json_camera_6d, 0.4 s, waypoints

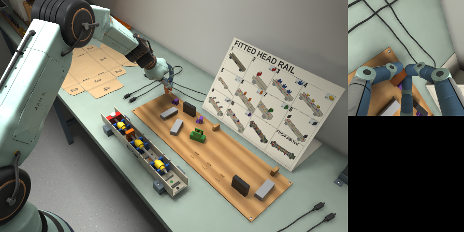R -20 -142 1150, 45 34 83, 87 3 -49, 8, tips 0 -14 146, 6 3 143, -11 8 146. Base. Camera 752, -2 -74 -67
{"arm": {"position": [-0.020, -0.142, 1.150], "rotation": [0.190, -0.940, 0.284, 0.873, 0.029, -0.487], "gripper": 0.008, "thumb": [0.000, -0.014, 0.146], "index": [0.006, 0.003, 0.143], "middle": [-0.011, 0.008, 0.146]}, "base": [0.000, 0.000, 0.000]}

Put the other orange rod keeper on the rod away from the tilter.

{"arm": {"position": [-0.023, -0.153, 1.126], "rotation": [0.100, -0.922, 0.375, 0.903, -0.074, -0.423], "gripper": 0.000, "thumb": [0.000, -0.007, 0.142], "index": [0.002, 0.002, 0.141], "middle": [-0.004, -0.002, 0.141]}, "base": [0.000, 0.000, 0.000]}
